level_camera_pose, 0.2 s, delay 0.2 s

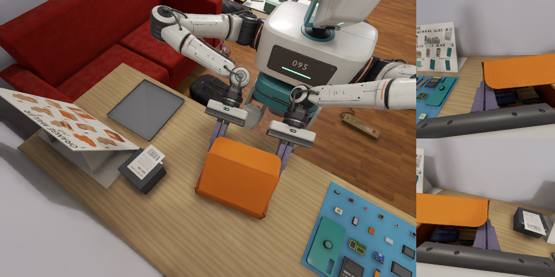R 9 595 265, -35 51 -79, -91 3 42, 2. L 203 596 185, -31 51 -80, -94 -2 35, 2. Base. Camera 735, 0 88 48, 100 0 0
R502649316465551421409503542002 L551649296469551420406498535002 B500500500

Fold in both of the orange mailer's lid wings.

R502649316465551422410503543001 L551649296469552420406497534023
